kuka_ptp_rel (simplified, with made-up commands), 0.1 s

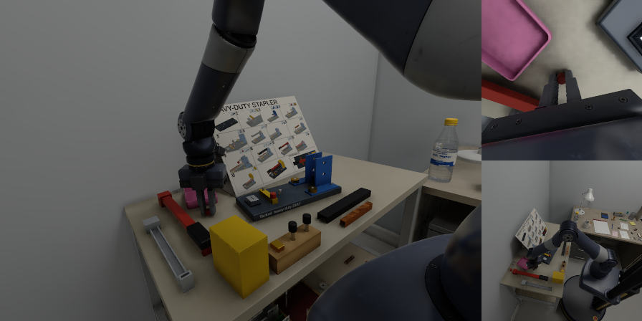R joints -21 60 74 0 46 52, 549 189 18, 0 0 -100, -51 -86 0, 15. Torso joints 537. Camera 24 268 318, 90 -31 -31, -35 -93 -8

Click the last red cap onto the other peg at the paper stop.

PTP_REL {A1 1.44, A2 -2.03, A3 1.36, A4 0.03, A5 0.64, A6 -4.63}
GRIP(0.0)
